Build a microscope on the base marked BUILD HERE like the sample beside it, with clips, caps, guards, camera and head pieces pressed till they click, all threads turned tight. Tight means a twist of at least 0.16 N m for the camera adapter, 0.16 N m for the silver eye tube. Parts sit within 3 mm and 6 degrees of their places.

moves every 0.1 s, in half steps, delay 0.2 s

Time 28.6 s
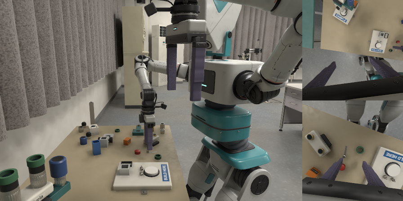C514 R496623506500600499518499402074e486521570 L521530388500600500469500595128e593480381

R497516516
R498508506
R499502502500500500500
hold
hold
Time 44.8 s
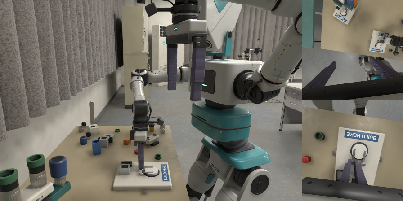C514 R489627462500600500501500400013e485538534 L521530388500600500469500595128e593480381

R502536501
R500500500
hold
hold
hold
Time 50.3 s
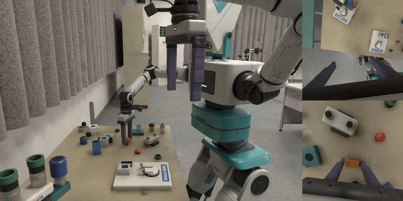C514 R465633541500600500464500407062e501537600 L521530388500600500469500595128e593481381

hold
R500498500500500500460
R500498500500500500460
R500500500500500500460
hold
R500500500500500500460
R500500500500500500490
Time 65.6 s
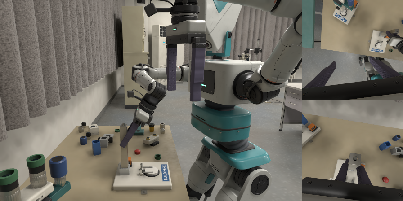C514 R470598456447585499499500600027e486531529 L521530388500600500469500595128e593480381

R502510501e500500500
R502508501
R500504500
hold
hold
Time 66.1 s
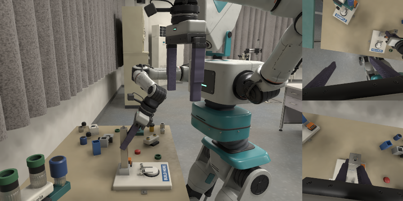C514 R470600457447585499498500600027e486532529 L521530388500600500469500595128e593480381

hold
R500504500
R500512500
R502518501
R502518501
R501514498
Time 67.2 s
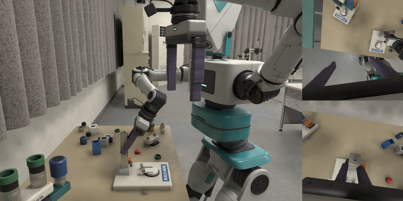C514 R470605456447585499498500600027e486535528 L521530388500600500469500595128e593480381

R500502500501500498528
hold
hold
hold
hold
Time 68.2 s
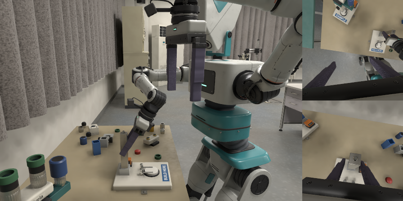C514 R471604456447585500498500600055e486534528 L521530388500600500469500595128e593480381

R500410500
R499402502
R492412509500500497500
R484432520499496494500
R466460539502492488500
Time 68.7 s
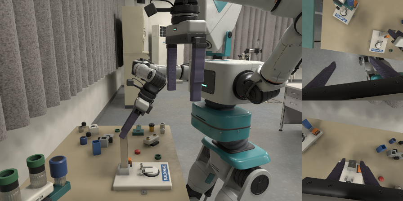C514 R470581457448585499498500600055e486523531 L521530388500600500469500595128e593480381

R447486563502486481500
R435510578502482476500
R431532586503482474500
R431552586504482475500
R435566581505482478500
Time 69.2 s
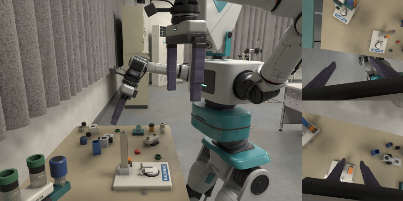C514 R458578472463593495487500599055e484522548 L521530388500600500469500595128e593480381

R439576579505482478500
R440578578506482479500
R439578579508484481500
R439578579508484481500
R445572571508484481500
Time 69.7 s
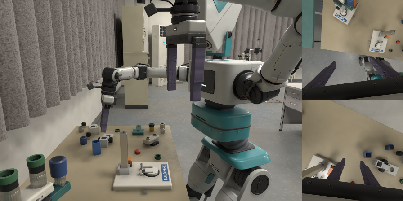C514 R438599497487599496469500595055e484535565 L521530388500600500469500595128e593480381

R455558559507486485500
R467540541505490491500
R482522522504494495500
R492510509
hold
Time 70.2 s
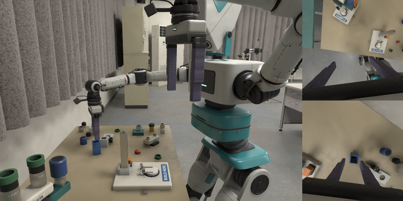C514 R428613511500600500459500591055e484541561 L521530388500600500469500595128e593480381

hold
hold
R500510500
R500524500
R500540500
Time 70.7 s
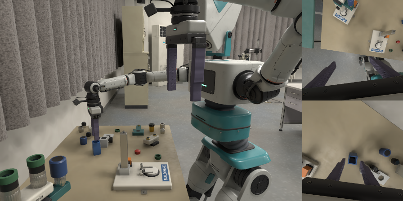C514 R427615511500600500459500591055e484541561 L521530388500600500469500595128e593480381

R498548499
R500538500
R500520500
R500508500
hold
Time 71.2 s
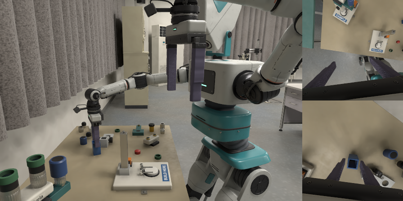C514 R427624511500600500459500591055e484546559 L521530388500600500469500595128e593480381

hold
R499500502500500500460
R499500502500500500460
R500500500500500500460
R501500498500500500460
R500500500500500500490
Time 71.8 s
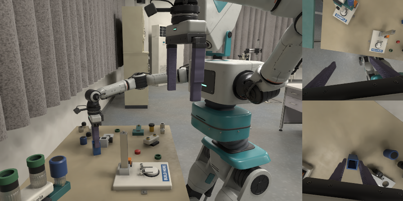C514 R427625511500600500459500591037e484546559 L521530388500600500469500595128e593480381

R500500500500500500490
R500500500500500500490
hold
R500498500
R500490500
R501474498
R506444492500502500500
R515416481500504500500
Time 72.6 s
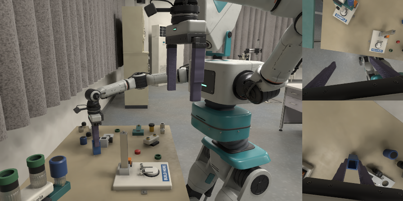C514 R427623511500600500459500591037e484546559 L521530388500600500469500595128e593480381

R531400461500508500500
R550402440498514499500
R560406428500516497500
R561412424501516498500e499450466
R563414422501516498500e501452460
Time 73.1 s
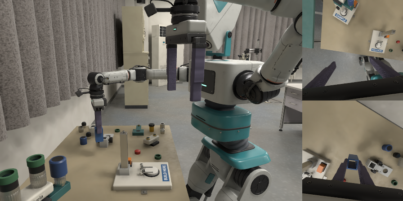C514 R436599501499600500466500594037e483536560 L521530388500600500469500595128e593480381

R564414423500516500500
R565414422500516500500
R564418421500518500500
R568428416500518497500
R572444414500518497500
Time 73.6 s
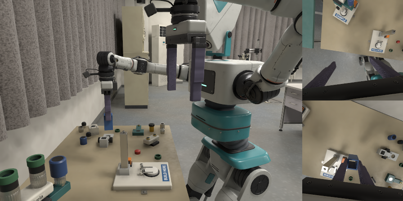C514 R455573477499600501483499599037e484521545 L521530388500600500469500595128e593480381

R565466422500518500500
R555488431500516500500
R538510453498510499500
R520522475
R508524491500502500500
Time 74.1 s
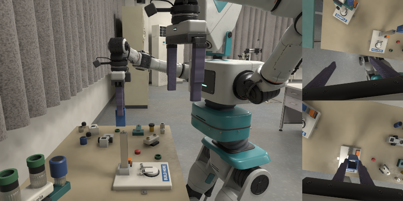C514 R471566458500600501498499600037e488516528 L521530388500600500469500595128e593480381

R503518497
R501510498
hold
R499500502
hold
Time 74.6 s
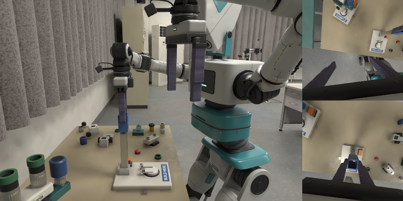C514 R472570456500600501499499600037e488518527 L521530388500600500469500595128e593480381

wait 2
R500502500
R500504500
R499508502
R497508500498500499500
R498508499
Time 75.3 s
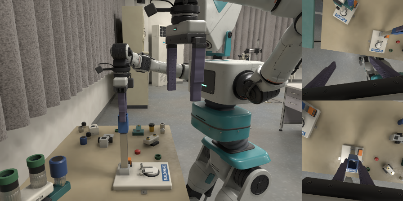C514 R472571457500600501499499600037e488518528 L521530388500600500469500595128e593480381

R500510500
R500510500
R500510500
R500510500
R500510500
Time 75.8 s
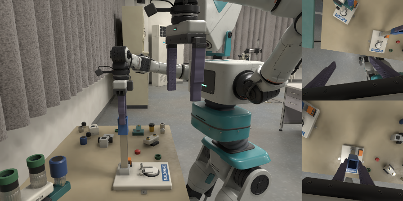C514 R472573457501600500499500600037e487520528 L521530388500600500469500595128e593480381

R502508501
hold
R500500500
hold
hold
R500506500
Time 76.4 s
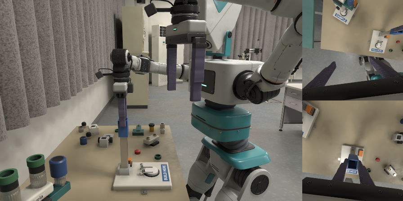C514 R472575457501600500499500600037e487521529 L521530388500600500469500595128e593480381

R500518500
R500540500
R500558500
R500568500
R500572500
R500572500
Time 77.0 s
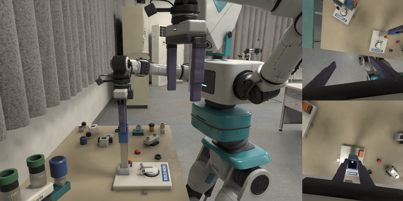C514 R472583457501600500499500600037e486525529 L521530388500600500469500595128e593480381

R500570500499500502500
R500566500
R500560500
R500548500
R500532500
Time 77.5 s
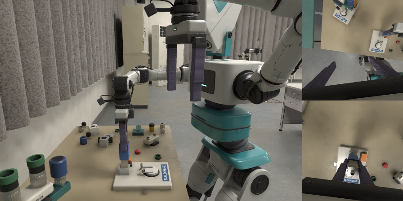C514 R472605457500600500499500600037e485536530 L521530388500600500469500595128e593480381

R500518500
R500508500
hold
hold
R500502500500500500523
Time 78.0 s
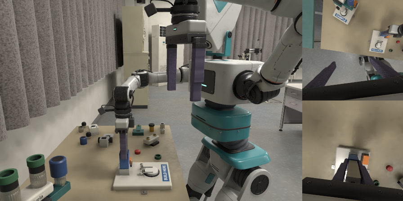C514 R472611457500600500499500600037e485539530 L521530388500600500469500595128e593480381

hold
hold
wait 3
R500498500
R500490500
R500474500
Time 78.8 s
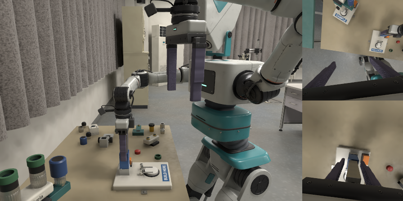C514 R472611457500600500499500600060e486539530 L521530388500600500469500595128e593480381

R500446500
R500416500
R499400502
R498396506501496498500
R489396520501488498500
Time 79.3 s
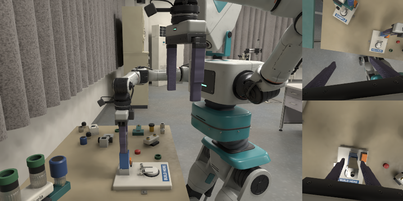C514 R472600457500600500499500600060e485533531 L521530388500600500469500595128e593480381

R479404539500476500500
R464432571500460500500
R452464595500446500500
R447504604500440500500
R444538604500438500500
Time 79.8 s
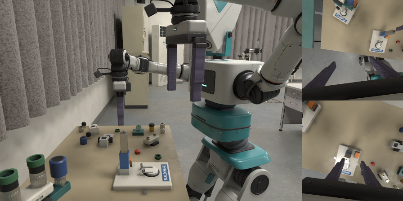C514 R467574466500600500480500598060e485521537 L521530388500600500469500595128e593480381

R448562599501440498500
R452574595503444500500
R452578592502446501500
R452578592500446500500
R454578592500446500500
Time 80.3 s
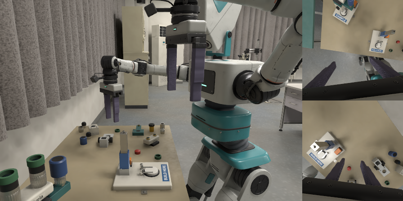C514 R452587496500600500427500568060e484531565 L521530388500600500469500595128e593480381

R453578590500444500500
R452578592500444500500
R454576589500448500500
R460566578499454502500
R468552562500462503500
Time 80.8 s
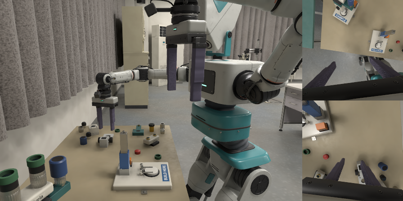C514 R439608522501600500403501523060e488540579 L521530388500600500469500595128e593480381

R480532538502476501500
R489516517500488500500
R496506505
hold
hold
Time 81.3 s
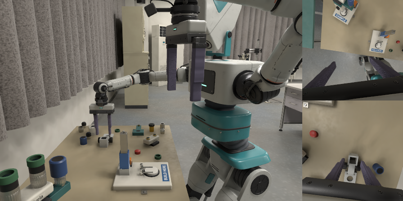C514 R432619533501600500400501499060e489543581 L521530388500600500469500595128e593480381

R500512500
R500526500502500501500
R500544500
R499552502
R499542502
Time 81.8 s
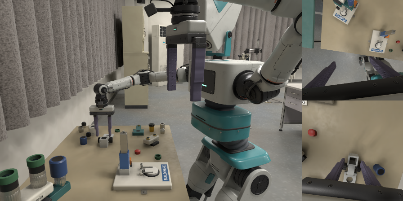C514 R432623534500600500400500498060e489545581 L521530388500600500469500595128e593480381

R500524500
hold
hold
hold
hold
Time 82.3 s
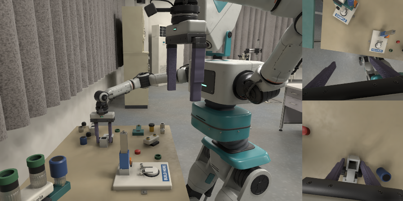C514 R432631534500600500400500499060e490548580 L521530388500600500469500595128e593480381

R500500500500500500460
R500500500500500500460
R500500500500500500460
R500500500500500500460
R500500500500500500490
R500500500500500500490
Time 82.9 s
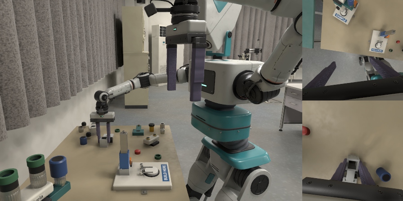C514 R432631534500600500400500499041e490548580 L521530388500600500469500595128e593480381

R500500500500500500490
hold
R501498498500502500500
R503490493500504500500
R508474481500510500500
R518442458500524500500
R533416434502538501500e488462486
R542406419502546501500
R547410412501550498500
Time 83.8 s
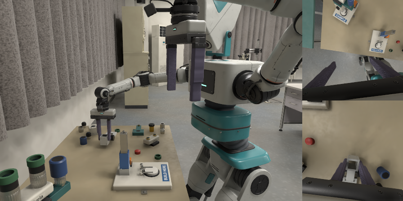C514 R437619525500600500401500517041e488543579 L521530388500600500469500595128e593480381

R546412411501552498500
R546412411500552500500
R547410410500552500500
R547410410500554500500
R546412411500554500500
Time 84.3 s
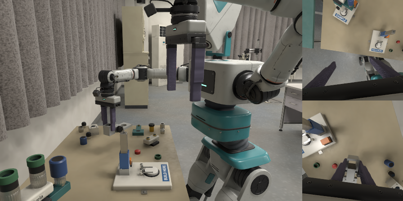C514 R450595500500600500421500561041e484534567 L521530388500600500469500595128e593480381

R546414411500552500500
R547414410500552500500
R548420405501554498500
R551444402500556500500
R551476405500556500500
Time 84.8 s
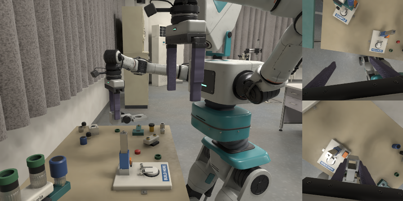C514 R462572475500600500462500592041e484522544 L521530388500600500469500595128e593480381

R540514425500546500500
R527538447500532500500
R514536470498518499500
R504520488498508499500
R501508498
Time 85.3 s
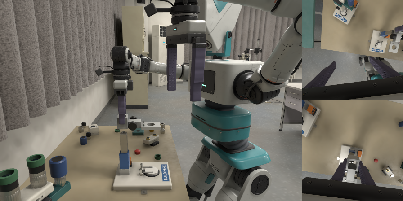C514 R472574457500600501497499600041e487521529 L521530388500600500469500595128e593480381

hold
hold
R502498501500500497500
R502502501
R500504500
R500506500
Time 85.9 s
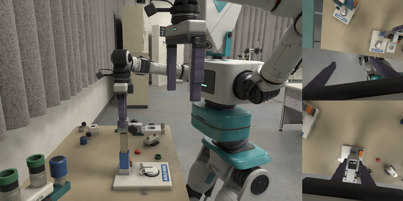C514 R472576456500600500499500600041e487522529 L521530388500600500469500595128e593480381

R502506501
R502508501
R500508500
R500508500
R500508500
